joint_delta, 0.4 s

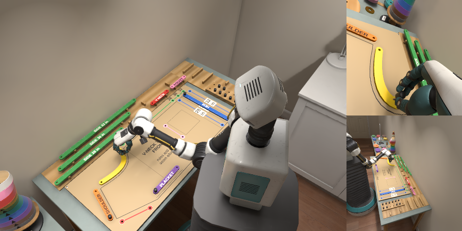R joints 21 -5 97 14 -82 -27, 538 -147 80, 3 2 -100, 87 50 3, 8, tips 16 35 124, 24 58 126, 7 59 126, -10 43 56, -22 42 51. Torso joints 405. Base. Camera 97 571 1248, 18 -64 -75, -96 -27 0

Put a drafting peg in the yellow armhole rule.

R499501501502500500492t501507498i499495498m500497499r500500500l501499501 B537567545
